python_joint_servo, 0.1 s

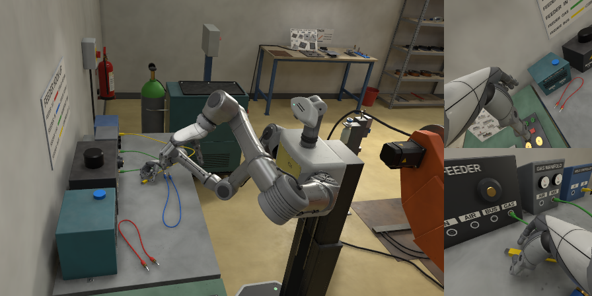R joints 26 8 47 88 24 -67 13, 671 -533 880, 50 47 -73, 73 -68 6, 14, tips 16 29 122, 18 72 124, 7 47 80, -11 43 71. L joints 105 64 -57 117 88 -98 77, 579 142 1406, 0 0 -100, -100 0 0, 104, tips 9 10 133, 25 -112 135, 6 -113 135, -11 -113 131. Torso joints 794. Base. Camera 740 1125 2019, -25 -84 -48, -97 23 9
right.servo_j([0.460, 0.146, 0.821, 1.531, 0.417, -1.171, 0.233])
right.gripper.move(0.014)
right.move_thumb(0.016, 0.029, 0.122)
right.move_index(0.018, 0.072, 0.124)
right.move_middle(0.007, 0.047, 0.080)
right.move_ring(-0.011, 0.043, 0.071)
left.servo_j([1.837, 1.117, -0.997, 2.047, 1.544, -1.716, 1.336])
left.gripper.move(0.104)
left.move_thumb(0.009, 0.010, 0.133)
left.move_index(0.025, -0.112, 0.135)
left.move_middle(0.006, -0.113, 0.135)
left.move_ring(-0.011, -0.113, 0.131)
torso.move(0.794)
base.move(0.000, 0.000, 0.000)

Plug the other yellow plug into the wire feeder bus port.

right.servo_j([0.458, 0.137, 0.817, 1.499, 0.421, -1.130, 0.218])
right.gripper.move(0.015)
right.move_thumb(0.016, 0.029, 0.123)
right.move_index(0.018, 0.072, 0.123)
right.move_ring(-0.011, 0.043, 0.072)
